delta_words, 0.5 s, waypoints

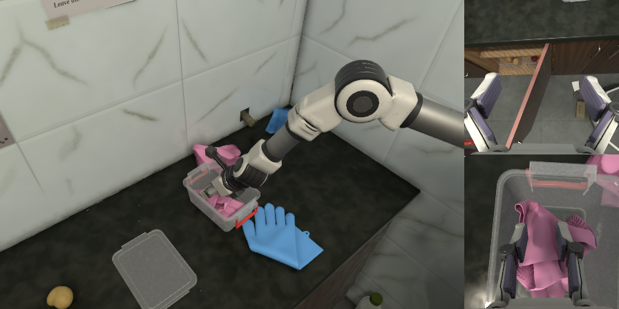R -37 784 658, -47 79 39, 63 0 77, 36. L 61 525 -88, -50 67 54, 79 11 60, 96. Camera 1705, 2 70 72, 100 -3 0

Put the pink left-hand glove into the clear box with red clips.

R right 13 up 77 away 34 tipaway 2 ccw 11 tipleft 2 open 42 L right 1 near 1 tipaway 0
